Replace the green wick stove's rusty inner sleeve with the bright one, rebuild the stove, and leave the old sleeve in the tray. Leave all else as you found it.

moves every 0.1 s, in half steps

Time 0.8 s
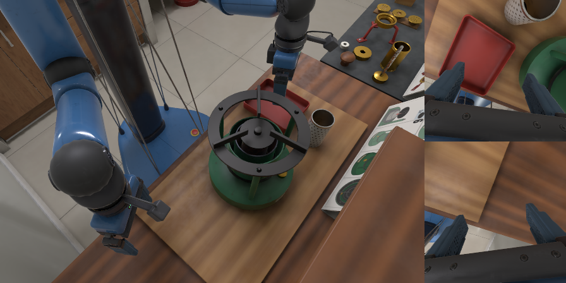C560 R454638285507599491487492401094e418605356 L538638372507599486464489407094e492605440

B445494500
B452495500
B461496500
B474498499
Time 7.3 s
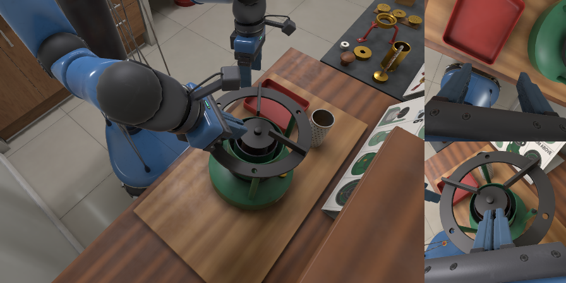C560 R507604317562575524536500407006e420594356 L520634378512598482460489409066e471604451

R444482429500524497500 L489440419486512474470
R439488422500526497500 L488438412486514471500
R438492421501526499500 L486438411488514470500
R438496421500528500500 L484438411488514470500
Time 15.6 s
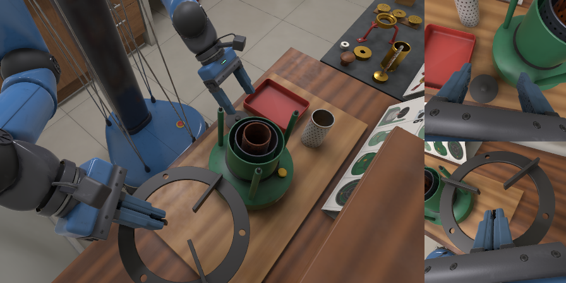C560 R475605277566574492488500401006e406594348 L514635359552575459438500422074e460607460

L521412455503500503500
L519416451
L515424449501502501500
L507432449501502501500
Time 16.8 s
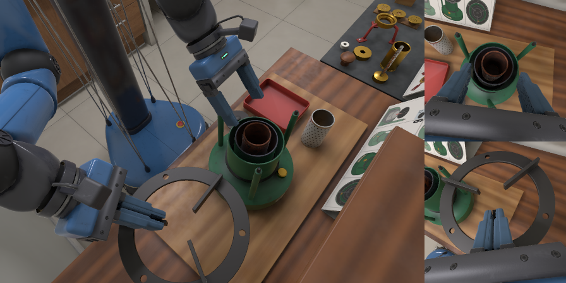C560 R475605277566574492488500401006e406594348 L512607331549578460437500423074e467594426

L499498501500500500500
hold
L500500500
L504506499
L509514495
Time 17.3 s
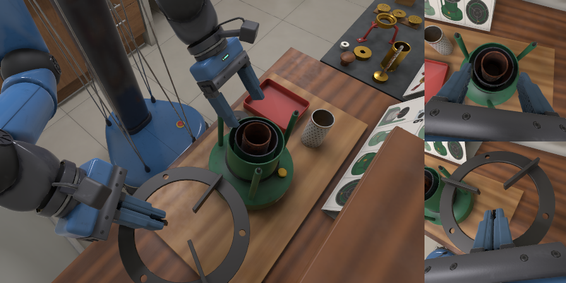C560 R475605277566574492488500401006e406594348 L512608331549578460437500423074e467594426

L517528486
L526540481
L527544479
L527542479
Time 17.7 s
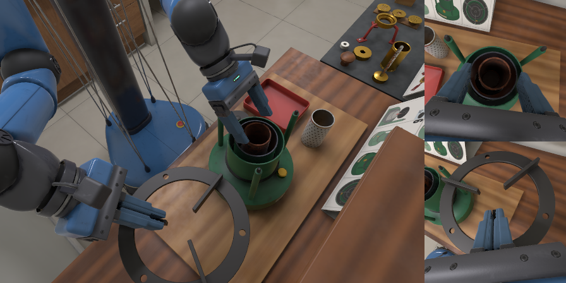C560 R475605277566574492488500401006e406594348 L518617326549578460437500423074e469593424

L520530486
L510518493
L503506497
hold
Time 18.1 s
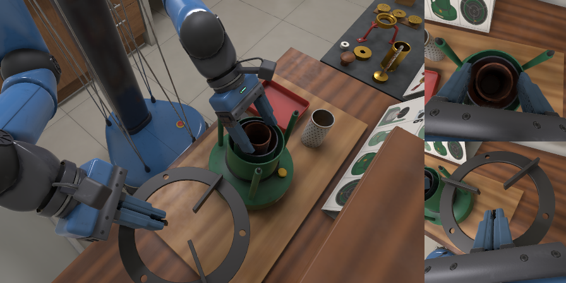C560 R475605277566574492488500401006e406594348 L520621324549578460437500423074e470591423

hold
hold
L500500500500500500460
L500500500500500500460
L500498503500500500460
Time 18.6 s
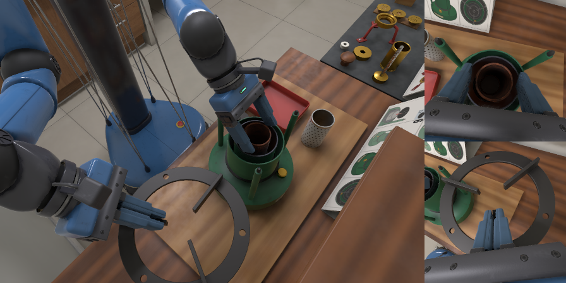C560 R475605277566574492488500401006e406594348 L520621324549578460437500423072e471591423

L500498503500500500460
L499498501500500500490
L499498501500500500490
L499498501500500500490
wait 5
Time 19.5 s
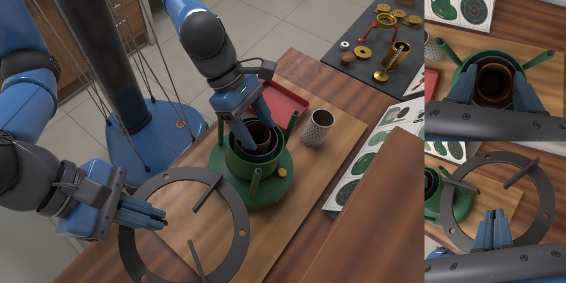C560 R475605277566574492488500401006e406594348 L520621324549578460437500423057e471591423

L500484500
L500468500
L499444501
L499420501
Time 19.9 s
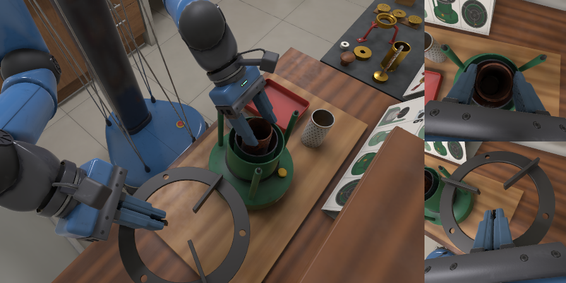C560 R475605277566574492488500401006e406594348 L520614324549578460437500423058e471590422

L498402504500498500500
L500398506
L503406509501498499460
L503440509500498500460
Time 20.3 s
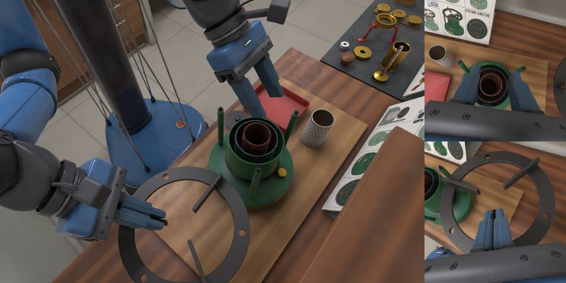C560 R475605277566574492488500401006e406594348 L520593325549577461438500422047e473585416

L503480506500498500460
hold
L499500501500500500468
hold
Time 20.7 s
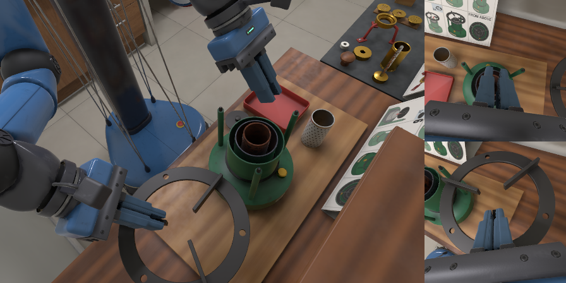C560 R475605277566574492488500401006e406594348 L521590325550578461438500421004e473585415

L499498501
L500500503500500500540
L496506504500500500540
L490516507500500500540
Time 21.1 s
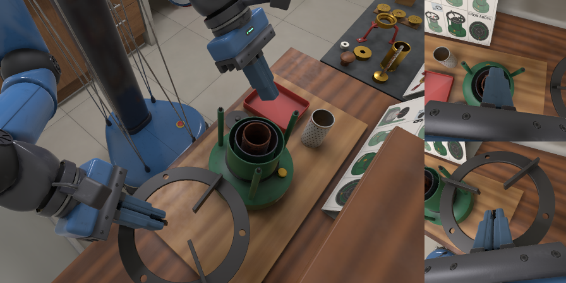C560 R475605277566574492488500401006e406594348 L520591326549578461438500421000e473585416

L480534514500502500540
L471548519500502500540
L467554520500502500540
L468552519499502499540
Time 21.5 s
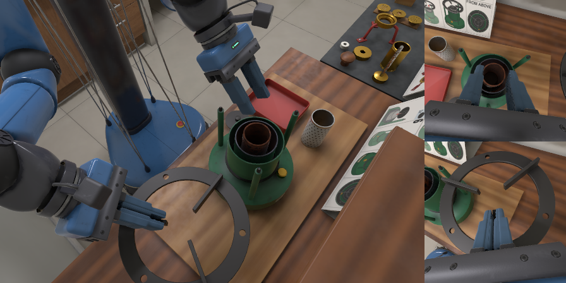C560 R475605277566574492488500401006e406594348 L515601329549578460437500422040e469591422

L477540514499502499534
L487524510
L494508506
L497502503
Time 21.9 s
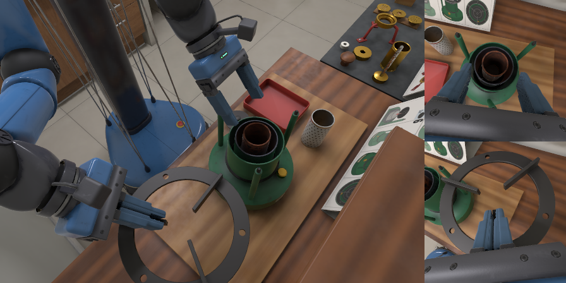C560 R475605277566574492488500401006e406594348 L512607331549577460436500423074e467594426

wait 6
L500498500
hold
hold
hold
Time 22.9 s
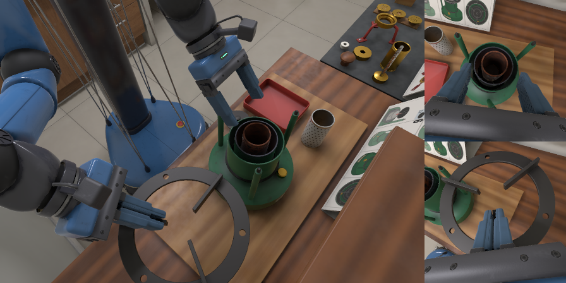C560 R475605277566574492488500401006e406594348 L512607331549577460436500423074e467594426

L504506499
L510514493
L517528486501500501500
L524540482
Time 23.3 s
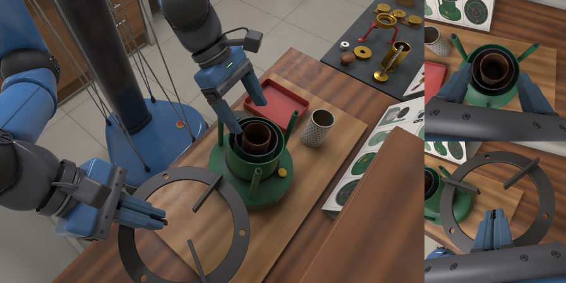C560 R475605277566574492488500401006e406594348 L514611329549578460436500423074e468593425

L529544481
L527542479
L519530485
L510518493
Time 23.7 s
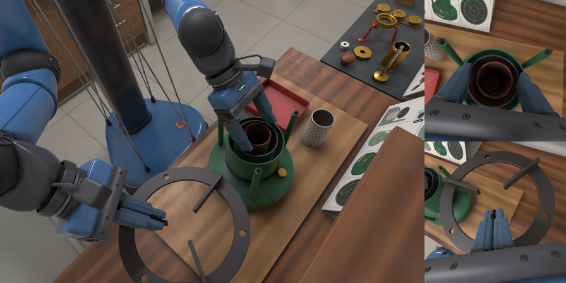C560 R475605277566574492488500401006e406594348 L520620324548578460436500423074e470592423

L504506499
L500500500
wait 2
L499498501500500500460
L500498503500500500460
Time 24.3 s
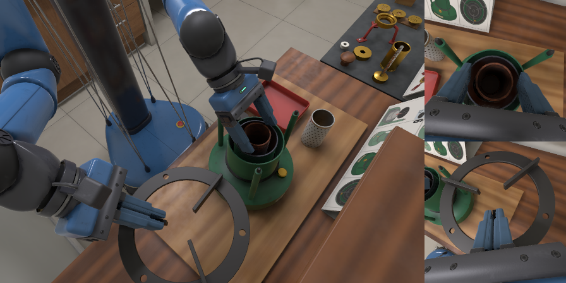C560 R475605277566574492488500401006e406594348 L520621324548578460436500423074e471591423

L500498503500500500460
L500498500500500500460
L500498500500500500460
L499498501500500500490
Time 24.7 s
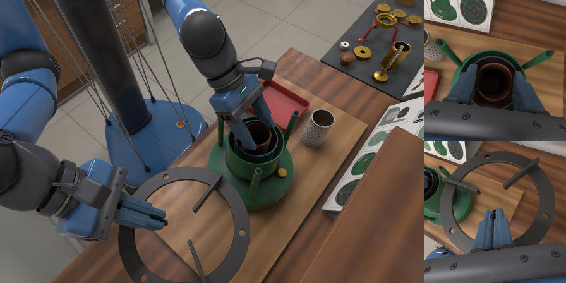C560 R475605277566574492488500401006e406594348 L520621324548578460436500423057e471591423

L499498501500500500490
L499498501500500500490
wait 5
L500486503
L500468503
L499442501500498500500
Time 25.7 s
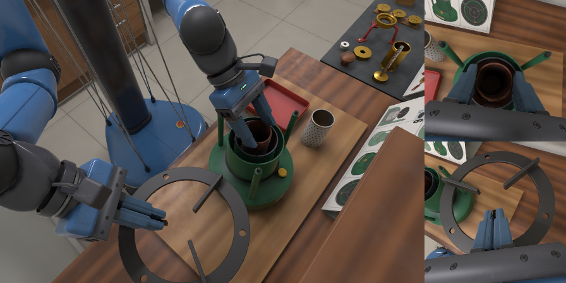C560 R475605277566574492488500401006e406594348 L520618324548578460436500423057e471591423

L499420501500496500500
L499404501500496500500
L500396503500496500500
L504400510500496500500
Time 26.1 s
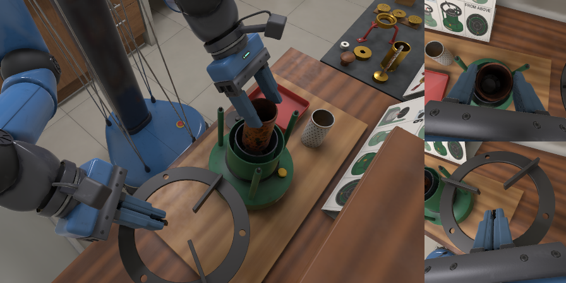C560 R475605277566574492488500401006e406594348 L520598324549578462438500421057e472586417

L507414519500496500500
L511442529500496500500
L513470540
L519500554499496499500
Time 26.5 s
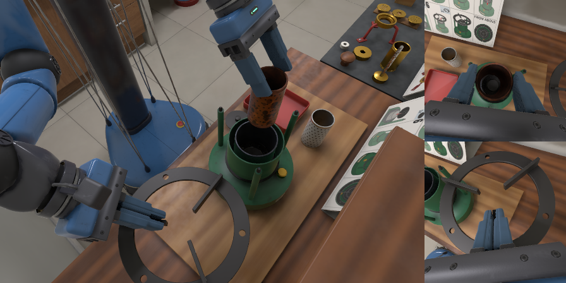C560 R475605277566574492488500401006e406594348 L522585330550578463440500420057e474584415

L525526567
L531548576500496500500
L534560579
L532568577500496500500
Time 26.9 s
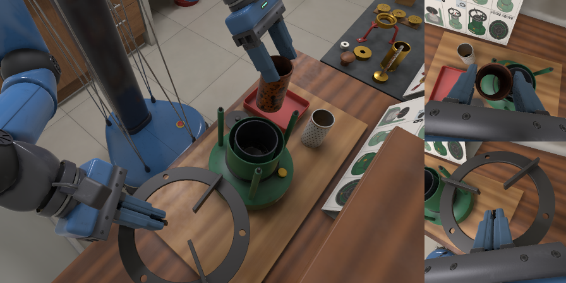C560 R475605277566574492488500401006e406594348 L529594346551578464442500418057e475594428

L531570576500496500500
L530570574501496499500
L531570576501496499500
L531570576500496500500
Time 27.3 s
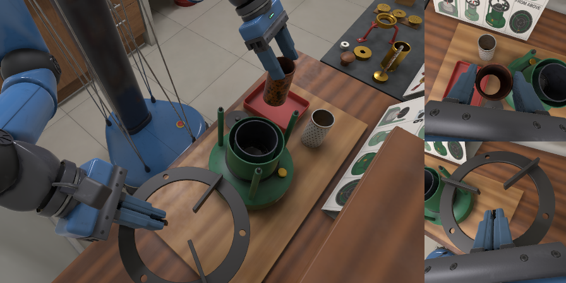C560 R475605277566574492488500401006e406594348 L536610362552578466445500417057e472602445

L531570573500496500500
L527568566
L521564554500498500500
L512548533
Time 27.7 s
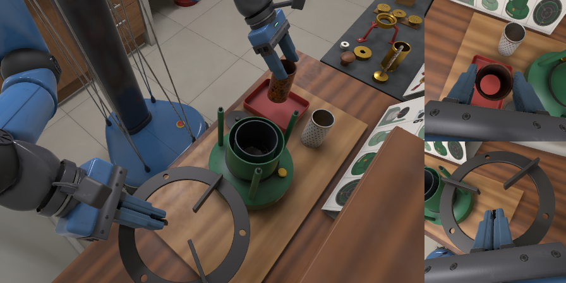C560 R475605277566574492488500401006e406594348 L543625376553578466447500415057e468606458

L504532513
L500514503
L499504501
hold
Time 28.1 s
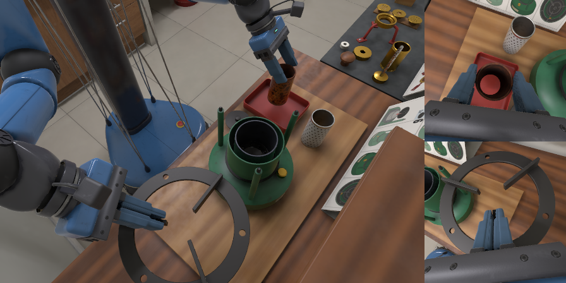C560 R475605277566574492488500401006e406594348 L544630378553578467447500415057e467607459

hold
L499510501
L499522501
L499534501
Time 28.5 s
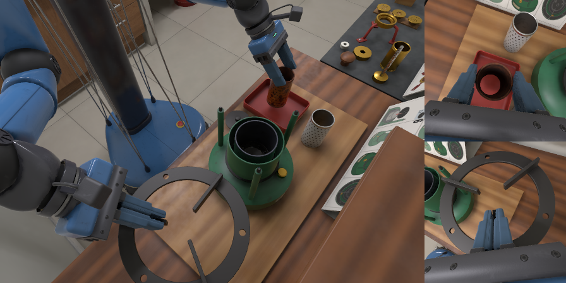C560 R475605277566574492488500401006e406594348 L543633378553578467447500415057e467607460

L499540501
L499532501
L499520501
L500510503
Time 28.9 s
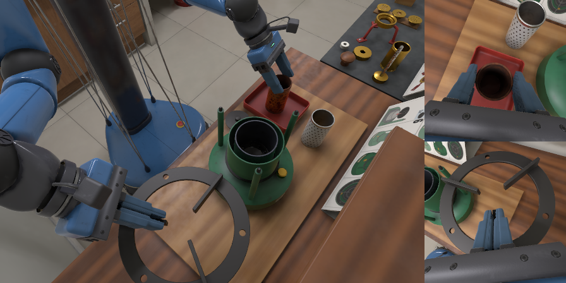C560 R475605277566574492488500401006e406594348 L543640378553578467447500415057e466607461

hold
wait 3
L500500500500500500517
hold
hold
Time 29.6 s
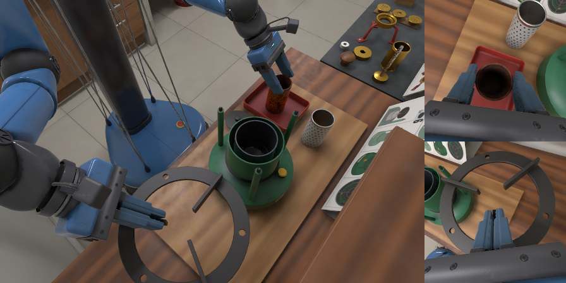C560 R475605277566574492488500401006e406594348 L543640378553578467447500415057e466607461

hold
hold
hold
L499498501
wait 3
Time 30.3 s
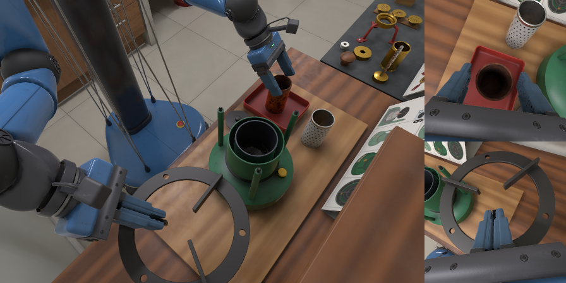C560 R475605277566574492488500401006e406594348 L543640378553578467447500415074e466607461

L497488503
L494476506
L496470504
L504468499
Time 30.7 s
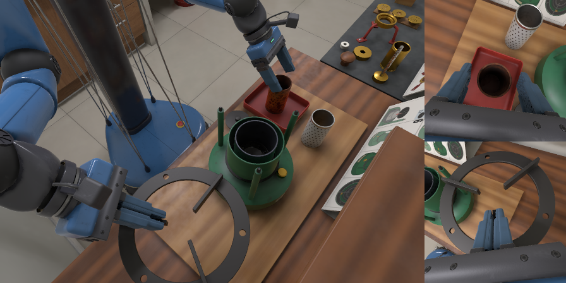C560 R475605277566574492488500401006e406594348 L543636378553578467447500415074e466607462

L519468485
L532472470
L541480447500500497500
L544484427
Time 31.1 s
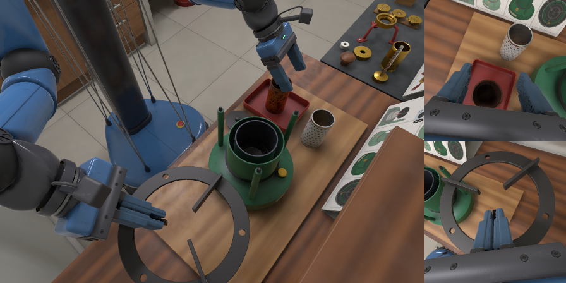C560 R475605277566574492488500401006e406594348 L549631371554577467447500415074e472605453

L540484423499502499500
L533486433497502497500
L522490454
L512492472
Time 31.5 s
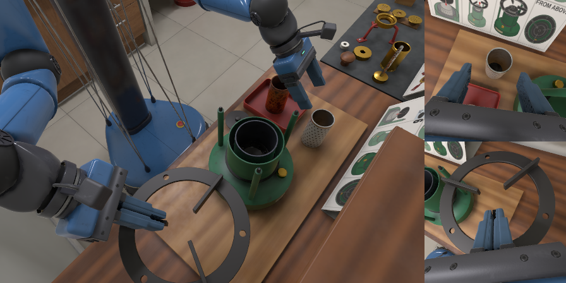C560 R475605277566574492488500401006e406594348 L556628357554576466446500416074e479599441

L506496489
L501496499
hold
L499500501
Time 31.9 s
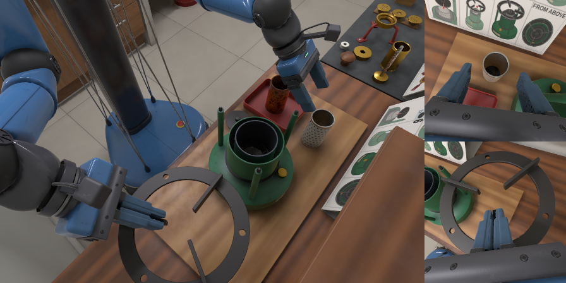C560 R475605277566574492488500401006e406594348 L557627355555576465446500416074e480598440

hold
hold
L503506497
L509514495
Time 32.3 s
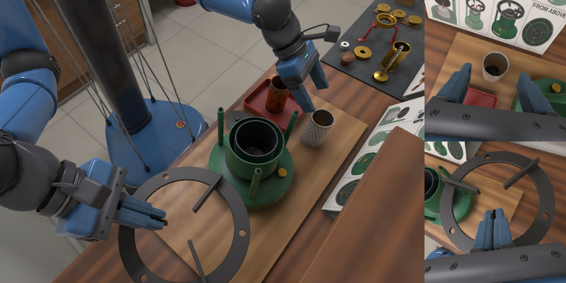C560 R475605277566574492488500401006e406594348 L557628355555576465446500416074e480598439

L517528489
L524540482499502499500
L529542478
L529540481
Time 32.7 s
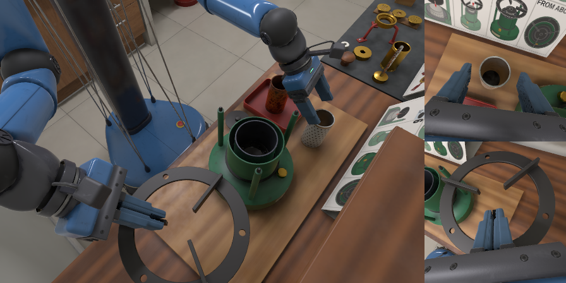C560 R475605277566574492488500401006e406594348 L563637350555576465445500416074e484595436

L520528486
L511516492
L506506497
hold
